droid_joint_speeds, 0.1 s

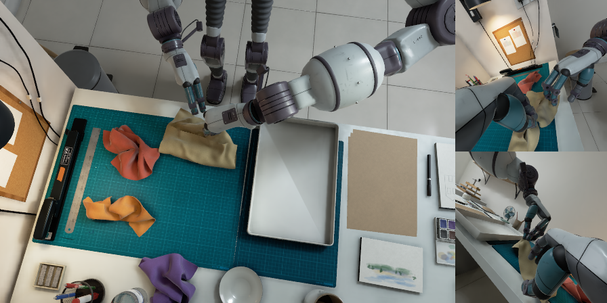R joints -8 15 -12 126 23 -32 -12, 480 -72 61, 45 27 -85, 79 34 52, 50, tips 21 23 153, 30 93 155, 5 93 155. L joints 65 43 -73 107 77 -48 -12, 566 8 108, -14 -13 -98, -39 92 -7, 0, tips 20 -49 154, 30 -60 154, 6 -62 155. Torso joints 529. Base. Camera 924 78 1038, -29 -3 -96, -14 99 1

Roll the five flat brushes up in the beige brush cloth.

[0.29, 0.56, -0.18, -0.01, 0.46, -0.25, -0.09, 0.58, 0.000, 0.000, 0.000, 0.000, 0.000, 0.000, 0.000, 0.000, 0.000, -0.08, 0.07, 0.01, 0.08, -0.08, 0.15, -0.03, 1.00, 0.000, 0.000, 0.000, 0.000, 0.000, 0.000, 0.000, 0.000, 0.000, 0.000, 0.000, 0.000, 0.00]
